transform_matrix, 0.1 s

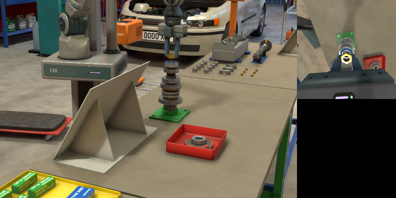R 297 491 1065, -1 0 -100, 36 93 -1, 31. Base. Camera 2010 658 1420, -94 -14 -30, -15 99 1
matrix: -0.931 0.364 -0.010 0.297 0.364 0.931 -0.004 0.491 0.008 -0.007 -1.000 1.065; gripper: 0.031
base: 0.000 0.000 0.000

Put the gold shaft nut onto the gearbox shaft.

matrix: -0.931 0.365 -0.010 0.297 0.365 0.931 -0.004 0.491 0.008 -0.007 -1.000 1.062; gripper: 0.000
